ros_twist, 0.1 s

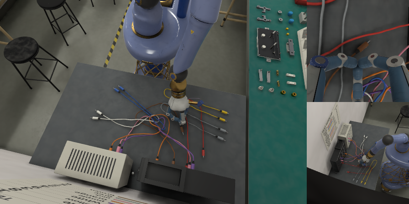R 465 248 32, 47 24 -85, 76 -59 26, 2, tips 0 -10 132, 8 5 132, -8 4 132. Base. Camera 727 165 809, -39 -7 -92, -22 98 2

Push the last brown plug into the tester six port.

twist: {linear: {x: 0.030, y: 0.016, z: -0.005}, angular: {x: 0.00, y: 0.00, z: 0.00}}
gripper: {position: 0.014}
thumb: {thumb_x: 0.000, thumb_y: 0.000, thumb_z: 0.000}
index: {index_x: 0.000, index_y: 0.000, index_z: 0.000}
middle: {middle_x: 0.000, middle_y: 0.000, middle_z: 0.000}
cmd_vel: {linear: {x: 0.000, y: 0.000}, angular: {z: 0.00}}
